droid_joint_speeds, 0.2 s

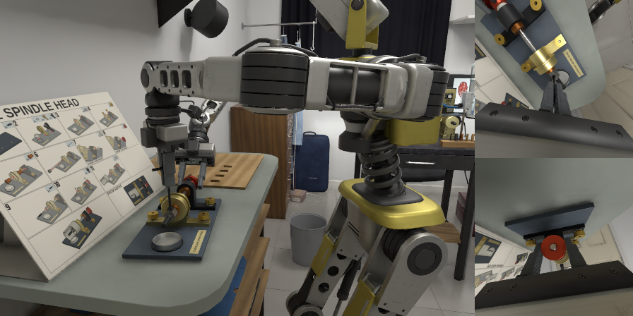R joints 102 50 -129 106 -35 22 109, 452 -99 924, 17 74 -66, -98 21 -2, 43. L joints 96 25 -93 84 -84 90 -92, 494 93 1001, 0 0 -100, -48 88 0, 4. Torso joints 424. Base. Camera 434 789 1229, -12 -96 -26, -99 13 -2

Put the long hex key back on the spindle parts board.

[0.00, 0.00, 0.00, 0.00, 0.00, 0.00, 0.00, 0.70, -0.01, 0.00, 0.00, 0.02, -0.01, 0.00, -0.18, 1.00, 0.000, 0.000, 0.000, 0.00]
